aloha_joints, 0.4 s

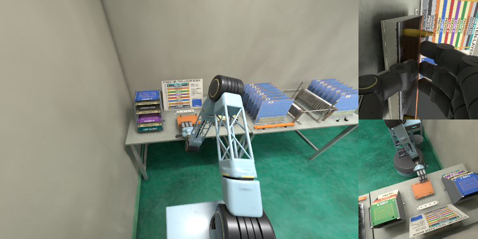R joints 10 59 16 124 1 -79 -15, 807 53 67, 98 2 -22, 22 1 98, 0, tips 0 -10 175, 30 9 178, 0 9 177, -30 9 177. Torso joints 499. Base. Head -6 43. Camera 23 194 876, 73 -8 -68, -11 -99 0
[0.168, 1.038, 0.285, 2.156, 0.018, -1.381, -0.254, 0.00, 0.000, -0.010, 0.175, 0.030, 0.009, 0.178, 0.000, 0.009, 0.177, -0.030, 0.009, 0.177, 0.499, 0.000, 0.000, 0.000, -0.110, 0.751]

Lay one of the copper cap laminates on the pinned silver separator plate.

[0.168, 1.031, 0.286, 2.161, 0.021, -1.378, -0.255, 0.00, 0.000, -0.012, 0.174, 0.030, 0.011, 0.177, 0.000, 0.011, 0.177, -0.030, 0.011, 0.177, 0.499, 0.000, 0.000, 0.000, -0.109, 0.752]
